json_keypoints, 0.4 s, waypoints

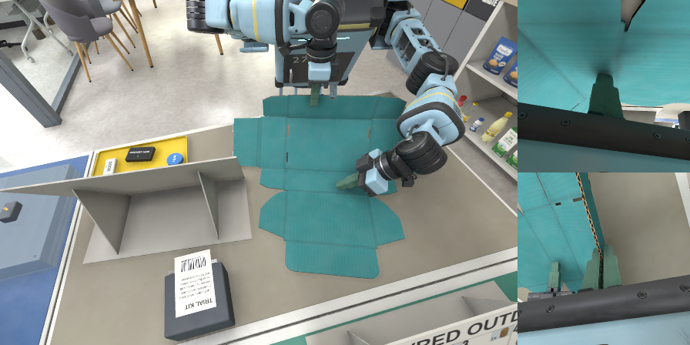R 490 -57 170, 1 0 -100, -100 8 -1, 3. L 664 20 18, -14 -62 -77, 95 -30 7, 0. Base. Camera 1064 -154 587, -61 -8 -78, -5 100 -7
{"right": {"points": [488.5, -57.0, 289.9, 500.8, -58.2, 170.0, 478.3, -56.5, 169.8]}, "left": {"points": [681.4, 93.9, 111.0, 673.9, 16.6, 19.0, 654.9, 22.7, 17.6]}, "base": [0.0, 0.0, 0.000]}

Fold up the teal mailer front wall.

{"right": {"points": [459.5, -54.6, 243.8, 469.1, -55.7, 123.8, 448.7, -53.9, 123.9]}, "left": {"points": [672.2, 99.5, 142.8, 686.6, 22.9, 46.8, 628.6, 38.2, 44.6]}}
